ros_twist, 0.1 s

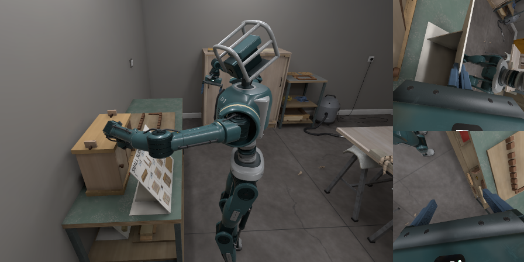R 245 -429 335, 16 0 -99, 99 0 16, 110. L 508 154 244, -30 -59 -75, -84 -22 50, 3. Base. Camera 62 992 840, 17 -86 -49, -98 -20 0

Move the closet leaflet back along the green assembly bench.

right_twist: {linear: {x: 0.000, y: 0.000, z: 0.000}, angular: {x: 0.00, y: 0.00, z: 0.00}}
right_gripper: {position: 0.110}
left_twist: {linear: {x: -0.006, y: -0.005, z: -0.003}, angular: {x: 0.07, y: -0.05, z: 0.00}}
left_gripper: {position: 0.040}
cmd_vel: {linear: {x: 0.000, y: 0.000}, angular: {z: 0.00}}
